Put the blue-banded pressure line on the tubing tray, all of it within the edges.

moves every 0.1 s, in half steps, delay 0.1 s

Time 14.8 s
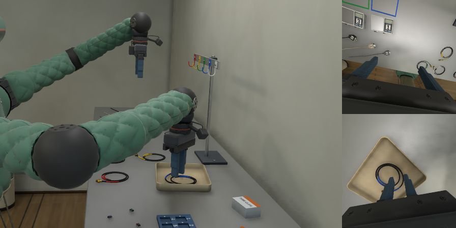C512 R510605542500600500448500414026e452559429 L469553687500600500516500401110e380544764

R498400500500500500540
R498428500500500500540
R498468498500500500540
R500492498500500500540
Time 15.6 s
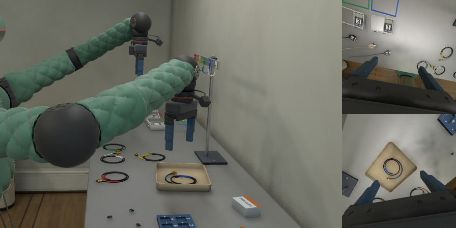C512 R510585542500600500448500414110e452551431 L469553687500600500516500401110e380544764

hold
hold
hold
hold
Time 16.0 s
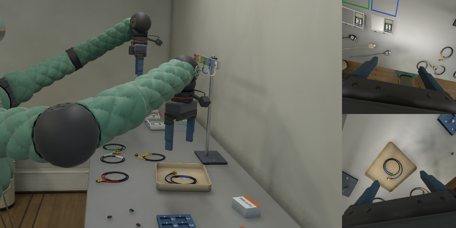C512 R510585542500600500448500414110e452551431 L468553687500600500516500401110e380544764

hold
hold
hold
hold
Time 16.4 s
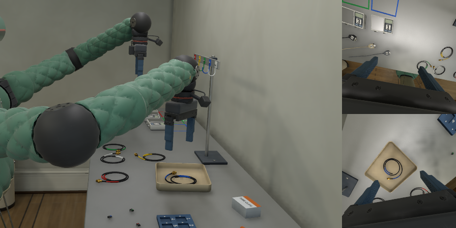C512 R510585542500600500448500414110e452551431 L468553687500600500516500401110e380544764

done
